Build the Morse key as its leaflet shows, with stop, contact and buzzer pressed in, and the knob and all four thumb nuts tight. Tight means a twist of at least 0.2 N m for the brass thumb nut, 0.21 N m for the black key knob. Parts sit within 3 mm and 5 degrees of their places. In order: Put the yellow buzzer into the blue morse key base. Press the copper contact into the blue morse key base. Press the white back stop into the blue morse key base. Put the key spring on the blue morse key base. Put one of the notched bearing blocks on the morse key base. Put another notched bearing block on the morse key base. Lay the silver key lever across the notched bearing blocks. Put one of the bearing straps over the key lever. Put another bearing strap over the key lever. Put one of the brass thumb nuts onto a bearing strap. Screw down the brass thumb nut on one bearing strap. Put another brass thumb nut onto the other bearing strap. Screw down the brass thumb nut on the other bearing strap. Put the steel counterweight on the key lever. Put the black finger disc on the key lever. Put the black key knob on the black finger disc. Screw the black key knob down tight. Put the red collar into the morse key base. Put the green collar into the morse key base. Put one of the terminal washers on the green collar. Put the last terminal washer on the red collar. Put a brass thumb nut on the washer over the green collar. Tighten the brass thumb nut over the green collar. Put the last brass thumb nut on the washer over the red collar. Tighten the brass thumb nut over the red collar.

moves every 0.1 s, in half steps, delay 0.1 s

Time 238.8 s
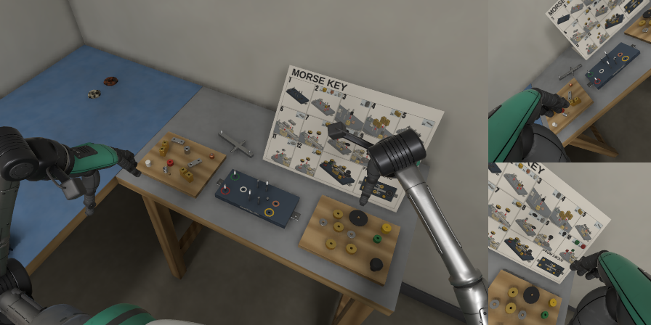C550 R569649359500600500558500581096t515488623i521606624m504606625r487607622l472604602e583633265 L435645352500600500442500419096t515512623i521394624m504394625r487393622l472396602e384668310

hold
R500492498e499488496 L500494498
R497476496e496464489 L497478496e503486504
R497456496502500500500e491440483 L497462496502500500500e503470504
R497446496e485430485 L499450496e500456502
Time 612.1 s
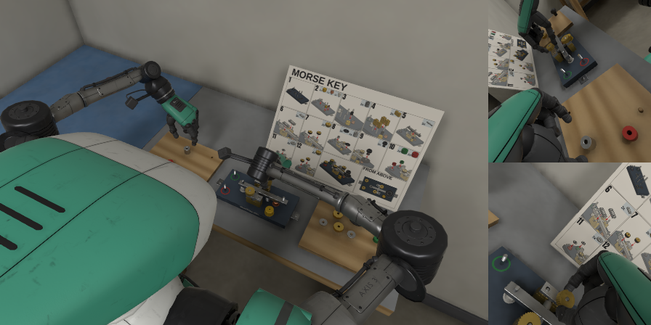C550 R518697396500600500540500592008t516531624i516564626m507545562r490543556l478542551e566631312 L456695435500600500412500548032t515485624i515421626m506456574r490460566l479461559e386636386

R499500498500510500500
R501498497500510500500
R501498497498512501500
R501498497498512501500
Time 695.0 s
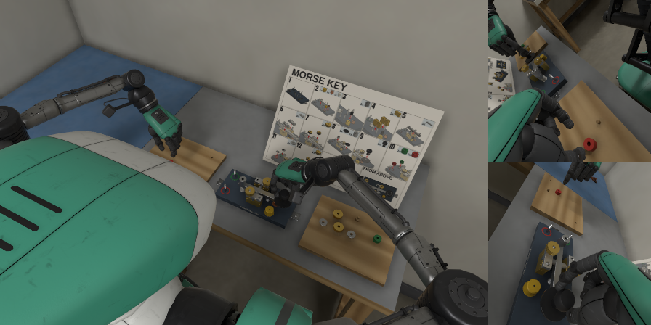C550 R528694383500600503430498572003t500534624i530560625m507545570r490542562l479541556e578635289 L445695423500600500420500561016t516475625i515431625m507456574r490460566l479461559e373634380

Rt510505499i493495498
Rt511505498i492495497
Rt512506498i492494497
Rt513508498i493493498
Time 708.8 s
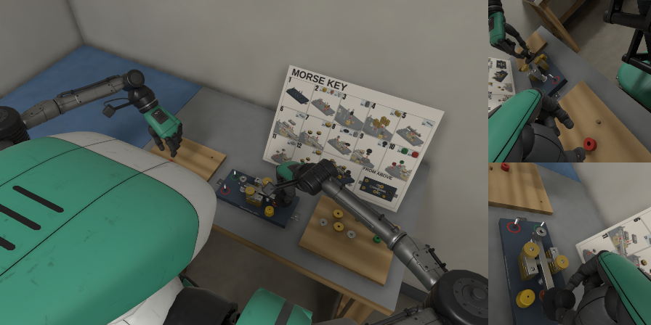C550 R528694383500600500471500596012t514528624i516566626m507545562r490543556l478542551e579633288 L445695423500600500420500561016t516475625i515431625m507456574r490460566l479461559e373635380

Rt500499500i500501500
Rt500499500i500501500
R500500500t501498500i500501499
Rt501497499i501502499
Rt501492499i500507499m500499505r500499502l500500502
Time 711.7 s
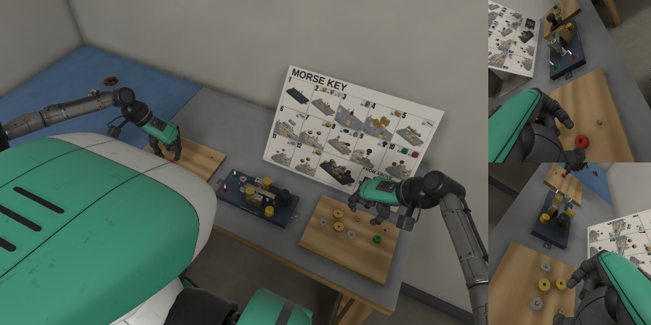C550 R579688361500600501423499564023t515520624i515574625m506543574r491540566l479539559e582634267 L445703423500600500402500518016t516475625i515431625m507456574r490460566l479461559e363636373

R542544481499484498500 L499516498502488499500
R525548487499490498500 L499514498
R516544492 L497512499500500500500
R510528497 L501506502
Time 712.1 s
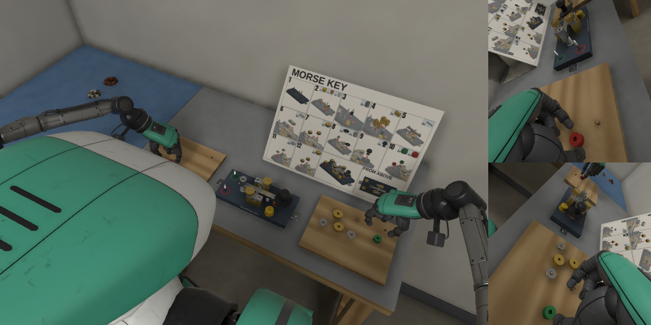C550 R587697357500600500417500556023t515520624i515574625m506543574r491540566l479539559e581636270 L444706422500600500400500509016t516475625i515431625m507456574r490460566l479461559e362636372

R505516497500500500500 L501504502
R503508496 L500502500
hold
R500500500
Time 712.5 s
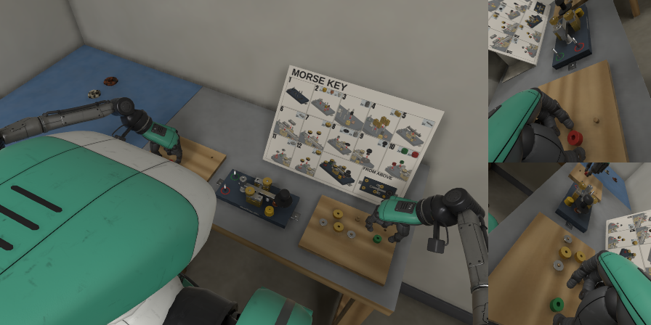C550 R588701357500600500417500555023t515520624i515574625m506543574r491540566l479539559e581637270 L445707423500600500400500509016t516475625i515431625m507456574r490460566l479461559e363636373

hold
hold
R500500500t500504500i500496500 L500500500
R501502502 L502502499
R502506504t500504500i500496500
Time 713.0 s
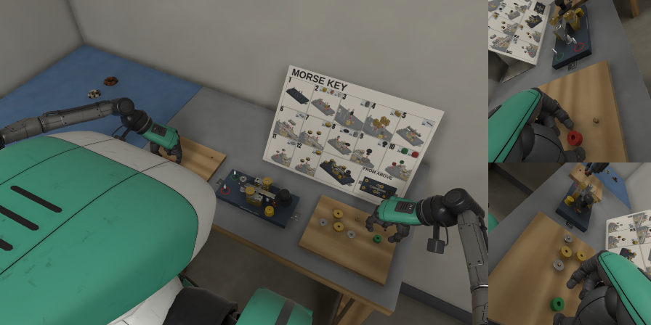C550 R588701357500600500417500555020t515523624i515572625m506543574r491540566l479539559e581637271 L445707423500600500400500509016t516475625i515431625m507456574r490460566l479461559e363636373

R500510504t500504499i500495499
R500514504t501516496i502484496m500500498r499500498l500500498
R501516502t500503500i500497500m500501500r499500500l499500500
R500514500t501510498i501490498m500501498r500500499l500500499
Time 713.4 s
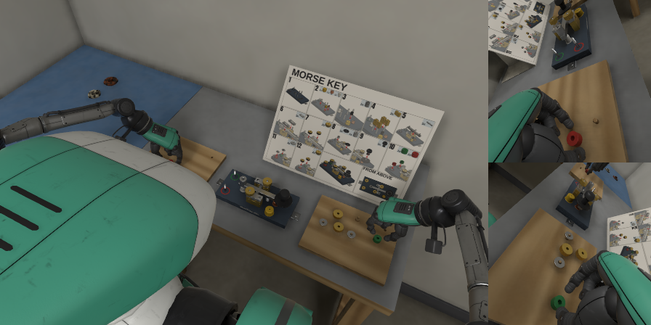C550 R589704358500600500417500555004t515533622i516561623m506543573r490540565l479539558e581638272 L445707423500600500400500509016t516475625i515431625m507456574r490460566l479461559e363636373

R500514500t500492502i499508502m500500501r500500502l500500501
R500512500r500500501
R500508500i499508502
R500504500
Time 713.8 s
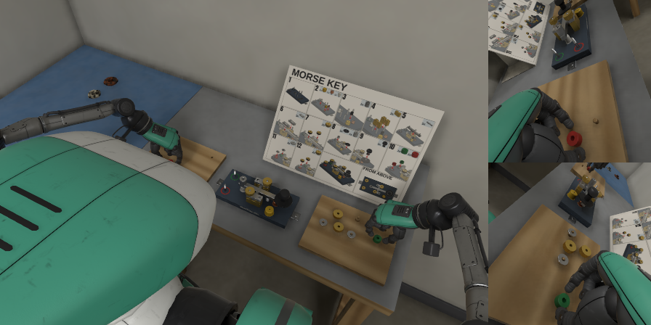C550 R589706358500600500417500555014t515526624i515568625m506543574r490540566l478539559e581639272 L445707423500600500400500509016t516475625i515431625m507456574r490460566l479461559e363636373

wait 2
Lt500498500
Lt499494499i500504500
hold
Lt500495500i500504500
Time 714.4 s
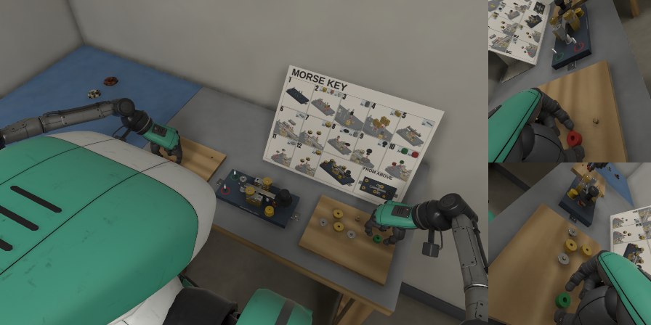C550 R589707358500600500417500555016t515525624i515569626m506543574r490540566l478539559e581639272 L445707423500600500400500509011t515471624i515434625m507456574r490460566l479461559e363636373

Lt500497500i500505500
Lt500497500
Lt500496500i500505500
Lt500498499i500502499
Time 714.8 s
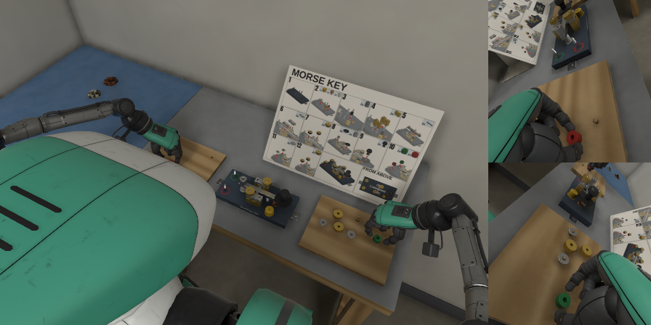C550 R589707358500600500417500555016t515525624i515569626m506543574r490540566l478539559e581639272 L445707423500600500400500509006t515468625i515437626m507456574r490460566l479461559e363636373

Lt501494498i501506498m500500499r500500499l500499499
Lt501490497i502510497m500500497r500500497l501500497
Lt501489497i502510497l501500497
Li501510497m500500497r500500497l501500497
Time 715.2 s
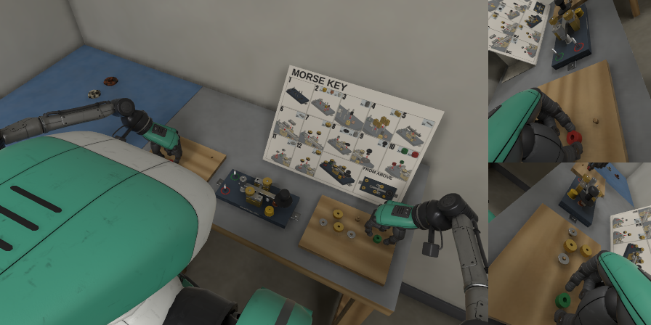C550 R589707358500600500417500555016t515525624i515569626m506543574r490540566l478539559e581639272 L445707423500600500400500509005t515467624i516438625m507456571r490460563l479461557e363636373

Lm500500497r500500497l500500498
Lm500500497r500500497l500500498
Lt501489497i502510497m500500497r500500497l500500498
hold
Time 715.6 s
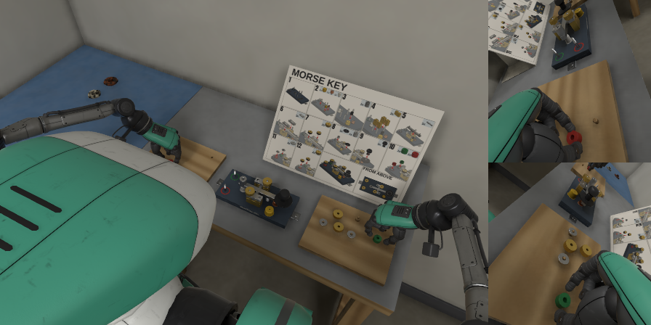C550 R589707358500600500417500555016t515525624i515569626m506543574r490540566l478539559e581639272 L445707423500600500400500509005t515467624i515438625m507456568r490460560l479461554e363636373

L500498500m500500497r500499497l500499498
L500496500
L500490500m500500497
L499486498
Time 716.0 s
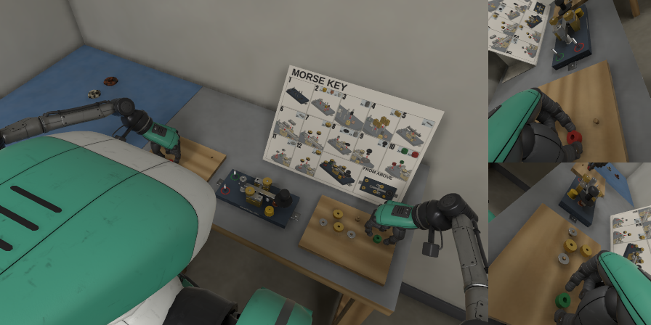C550 R589707358500600500417500555016t515525624i515569626m506543574r490540566l478539559e581639272 L445706423500600500400500509005t515467624i516438625m507456565r490459557l479460552e363636373

L499486498m500499498r500499499l500499499
L500488500
L500484500500498500500
L500478500r499499499l500499500
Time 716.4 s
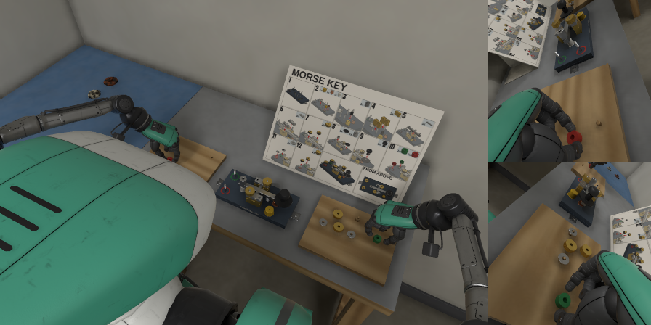C550 R589707358500600500417500555016t515525624i515569626m506543574r490540566l478539559e581639272 L445703422500600500400500509005t515467624i516438625m507455563r490458557l479459551e362635372

L502470499500492500500
L505462497500484500500
L520464490500476500500
L538476478500472500500
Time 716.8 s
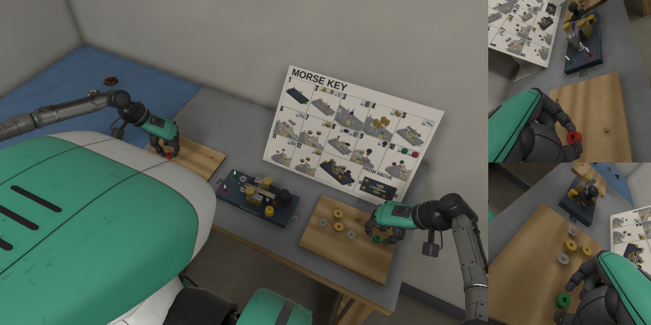C550 R589707358500600500417500555016t515525624i515569626m506543574r490540566l478539559e581639272 L447696422500600500400500498005t515467624i516438625m507455563r490458556l478458551e360633371

L551488472500470500500
L556494469500470500500
L557496466499468498500e513492511
L557498466499468498500
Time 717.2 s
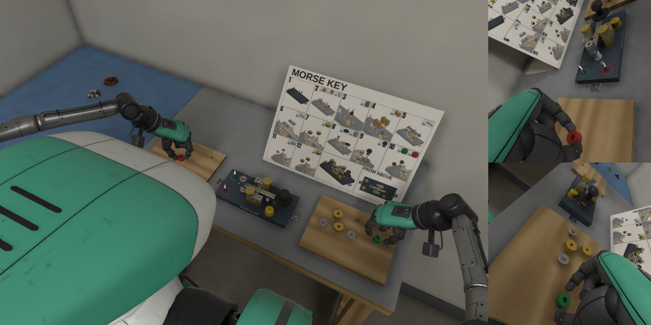C550 R589707358500600500417500555016t515525624i515569626m506543574r490540566l478539559e581639272 L458695415500600500403500475005t515467624i516438625m507455563r490458556l478458551e362632372

L555498467500468500500
L554500465500468500500t502490497r500499500
L555500467500468500500
L555500467500468500500
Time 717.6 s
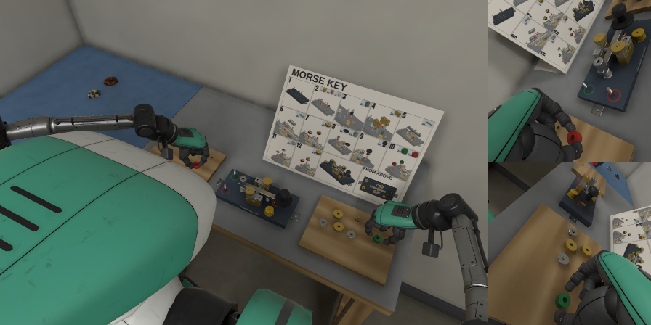C550 R589707358500600500417500555016t515525624i515569626m506543574r490540566l478539559e581639272 L470695408500600500412499453005t516467624i516438625m507455563r490457556l478458551e368633377

L553500468502468499500
L551500469502468499500
L548500471500470500500e553504529
Re503494501 L544502475500474500500
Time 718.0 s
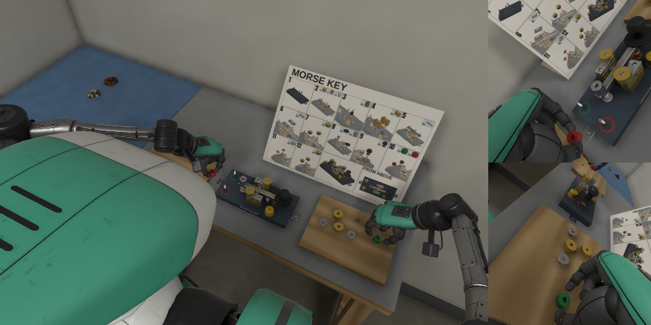C550 R589707358500600500417500555016t515525624i515569626m506543574r490540566l478539559e581640272 L482695402500600500425500434005t516467624i516438625m507455563r490457556l478458551e378634383

L534508478500482500500
L525510483500490500500
L515510485500496500500
L509508491
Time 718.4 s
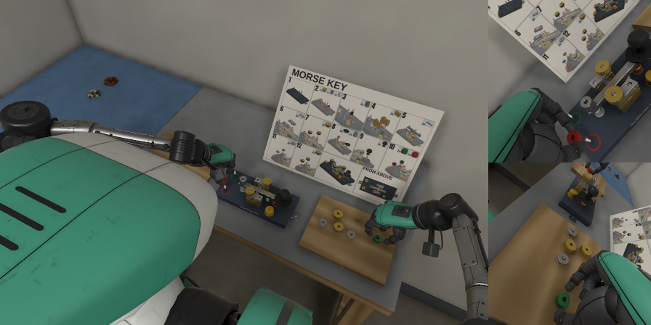C550 R589707358500600500417500556016t515525624i515569626m506543574r490540566l478539559e581639273 L487697398500600500431500427005t516467624i516438625m507455563r490457556l478458551e386636386

L504504495
hold
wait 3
L497502499
L496504497
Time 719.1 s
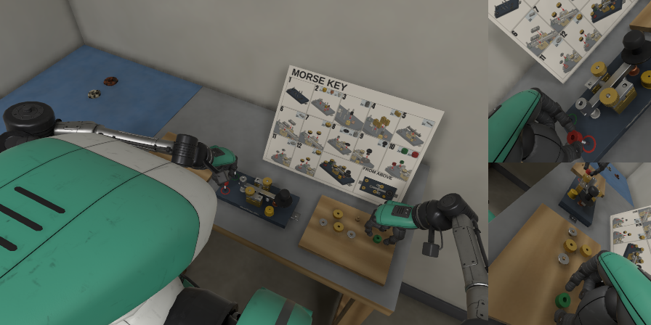C550 R589707358500600500417500555016t515525624i515569626m506543574r490540566l478539559e581639273 L488697397500600500431500427005t516467624i516438625m507455563r490457556l478458551e386637386

L499508498
L500510500
L500510500
L500510500
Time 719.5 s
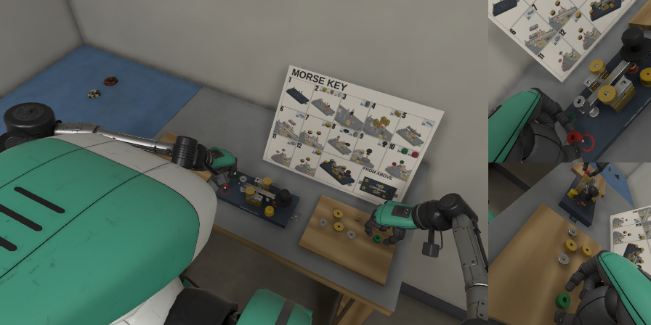C550 R589707358500600500417500555016t515525624i515569626m506543574r490540566l478539559e581639273 L488699397500600500431500427005t516467624i516438625m507455563r490457556l478458551e386638386

L500510500
L500510500
L500510500
L500510500
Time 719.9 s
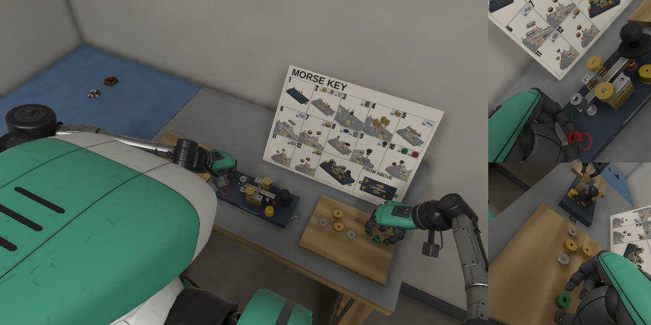C550 R589707358500600500417500555016t515525624i515569626m506543574r490540566l478539559e581639273 L488702397500600500431500427005t516467624i516438625m507455563r490457556l478458551e386639386

L500510500
L499510498
L499510498
L500510500
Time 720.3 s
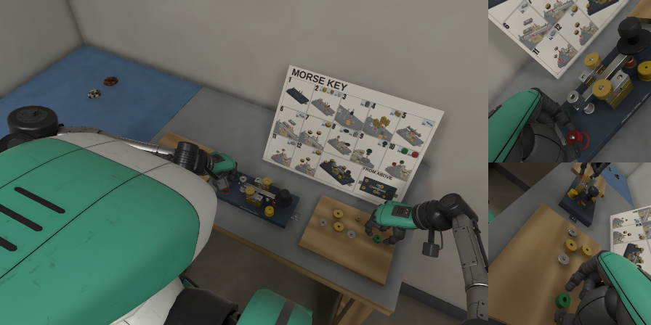C550 R589707358500600500417500555016t515525624i515569626m506543574r490540566l478539559e581639273 L488704397500600500431500427005t516467624i516438625m507455563r490457556l478458551e387640386

L500510500
L500510500
L500510500
hold
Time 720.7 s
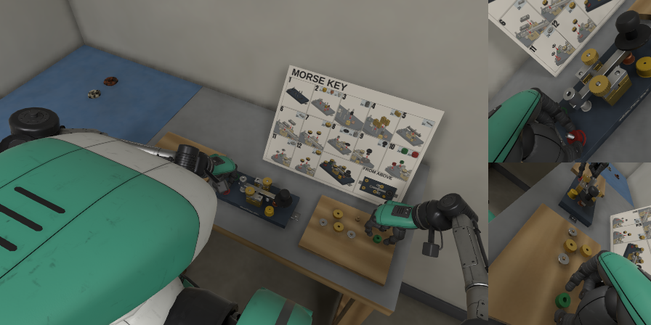C550 R589707358500600500417500555016t515525624i515569626m506543574r490540566l478539559e581639273 L488706397500600500431500427005t516467624i516438625m507455563r490457556l478458551e387641386

L500502500
L500500500
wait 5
L500498500t500495499i500505499
Lt500499500i500501500
Lt500501500i500499500
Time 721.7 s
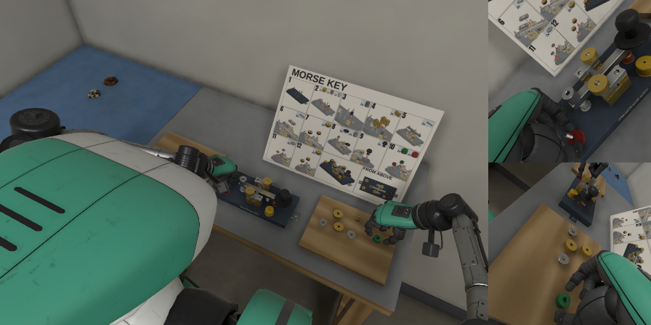C550 R589707358500600500417500555016t515525624i515569626m506543574r490540566l478539559e581639273 L488706397500600500431500427006t516468624i516438626m507455563r490457556l478458551e387641386

Lt500501500i500499500
L499498498t500502500i500498500
L499494498t500503500i500497500
L500490500t500505500i500496500m500502503r500502503l501502502
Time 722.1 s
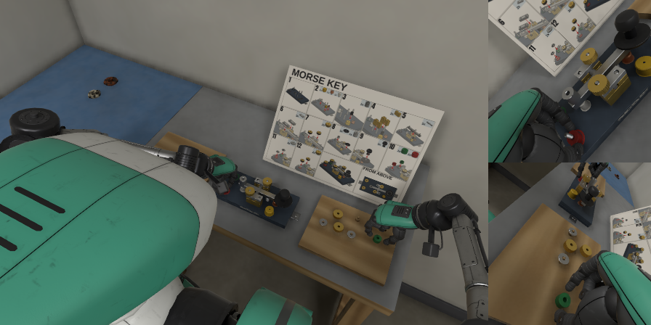C550 R589707358500600500417500555016t515525624i515569626m506543574r490540566l478539559e581639273 L488706397500600500431500427010t516470624i516435626m507455563r490457556l478458551e387641386

L500488500m500501506r500503504l500501503
L500484500m499500507r500503504l500502506
L500480500i499499500m499500506r500501505l500501504
L500476500t499501500m500501505r500500504
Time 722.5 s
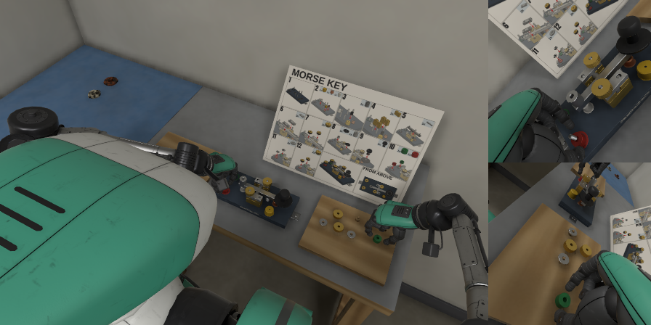C550 R589707358500600500417500555016t515525624i515569626m506543574r490540566l478539559e581639273 L488702397500600500431500427015t516474624i516432626m506456570r490460562l478460556e386639386

L500470500r500499503l500500502
L500466500m500500502r500500502
L498464501r500500502
L494462505500506500500m500500501l501500501
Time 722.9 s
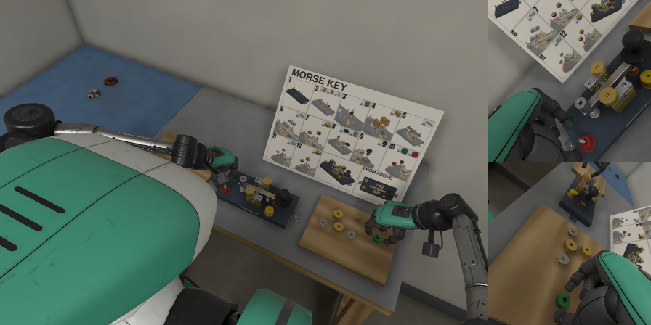C550 R589707358500600500417500555016t515525624i515569626m506543574r490540566l478539559e581639273 L488696397500600500431500427015t515475624i515432626m506457573r490460565l478461558e386637386

L486464512500514500500m500500501
L476476519500524500500
L466488526498530501500
L464496530498534501500
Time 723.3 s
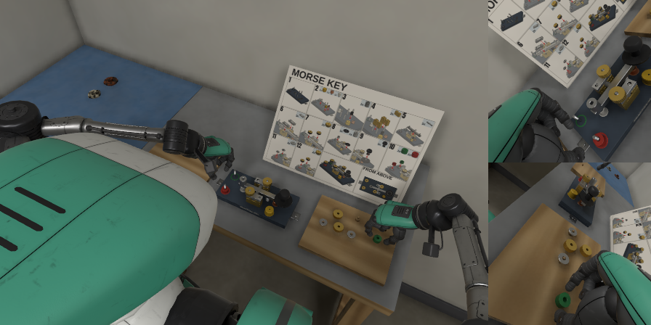C550 R589707358500600500417500555016t515525624i515569626m506543574r490540566l478539559e581639273 L483690401499600500421500439015t515475624i515432626m506457574r490460566l479461559e378634383

L464498530500534500500
L464500530499532498500
L463502528499532498500e471490483
L463502528500534500500
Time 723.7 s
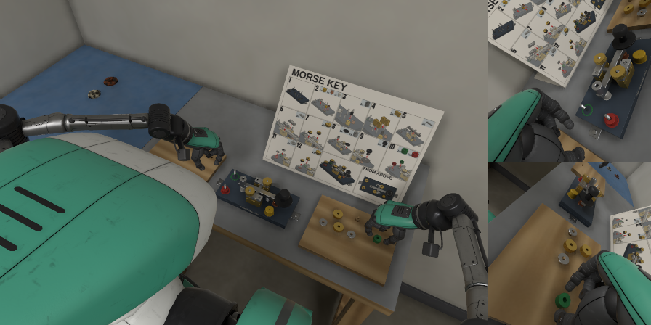C550 R589707358500600500417500555016t515525624i515569626m506543574r490540566l478539559e581639273 L475690407500600500408500461015t515475624i515432626m506457574r490460566l479461559e371633379

L463500528500534500500
L461502529500534500500
L461502529500534500500
L461502529500534500500
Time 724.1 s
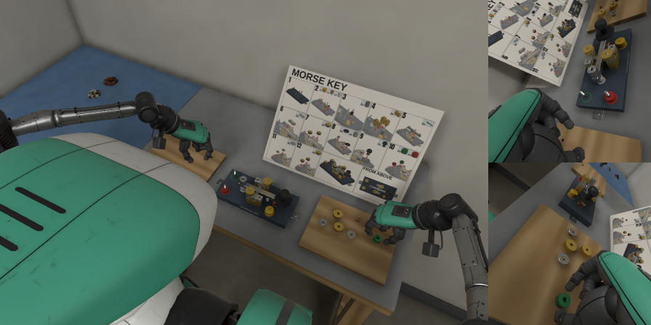C550 R589707358500600500417500555016t515525624i515569626m506543574r490540566l478539559e581639272 L467691413500600500401500485015t515475624i515432626m506457574r490460566l479461559e367633377

L461502529500534500500
L462502531500534500500
L463500528500534500500
L465500527501534502500
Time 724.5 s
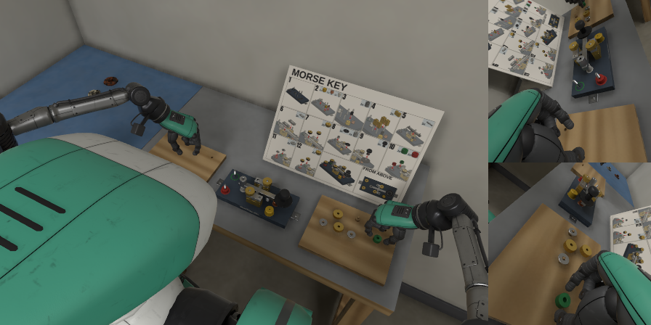C550 R589707358500600500417500555016t515525624i515569626m506543574r490540566l478539559e581639272 L458691420500600500401500511015t515475624i515432626m506457574r490460566l479461559e367634377

L466500526501532502500
L468500525500530500500
L471500522500528500500
L473500521500524500500
